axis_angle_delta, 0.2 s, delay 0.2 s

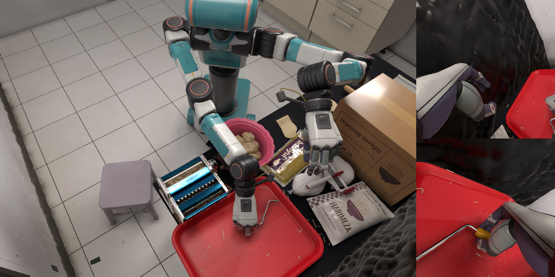R 822 205 19, 6 10 -99, 99 15 7, 20, tips 15 28 122, 24 62 123, 7 65 123, -8 31 78, -18 32 70. L 747 314 344, 36 8 -93, -90 -21 -37, 35, tips 15 -23 122, 24 -72 123, 6 -73 123, -8 -32 78, -18 -32 71. Camera 1139 115 976, -55 -10 -83, -18 98 0

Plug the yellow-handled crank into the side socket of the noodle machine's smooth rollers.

right position: 0.1 -0.1 -0.4; rotation: -0.15 -0.83 -0.54 0.2; gripper: 0.2; thumb: 0.1 1.7 -0.6; index: -0.2 -0.8 -0.2; middle: -0.1 -0.8 -0.3; ring: 0.0 -0.1 -0.6; little: 0.2 -0.2 -0.6
left position: 0.1 0.0 -0.1; gripper: 3.5; thumb: 0.0 0.0 0.0; index: 0.0 0.0 0.0; middle: 0.0 0.0 0.0; ring: 0.0 0.0 -0.1; little: 0.0 -0.1 0.0
